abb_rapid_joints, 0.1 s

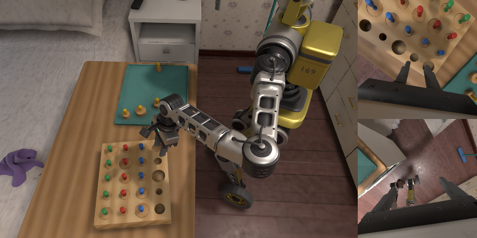R joints -26 132 31 115 124 -74 40, 379 -270 250, 0 0 -100, 0 -100 0, 110. L joints 91 106 -97 123 -108 81 -108, 293 492 114, 14 21 -97, 80 -60 -2, 36. Torso joints 415. Base. Camera 13 878 923, 28 -53 -80, -89 -46 -1
T_ROB_R: MoveAbsJ [-25.6,131.8,30.8,114.5,123.7,-74.0,40.2], vmax, fine, tool0;
T_ROB_R: g_MoveTo 110.0;
T_ROB_L: MoveAbsJ [90.6,106.4,-97.5,123.5,-108.3,80.7,-108.0], vmax, fine, tool0;
T_ROB_L: g_MoveTo 36.4;
Set_torso [415.1];
Set_base [0.0,0.0,0.0];

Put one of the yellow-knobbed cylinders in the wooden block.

T_ROB_L: MoveAbsJ [89.7,102.1,-97.0,130.3,-107.3,82.4,-104.9], vmax, fine, tool0;
Set_base [0.0,0.1,0.0];
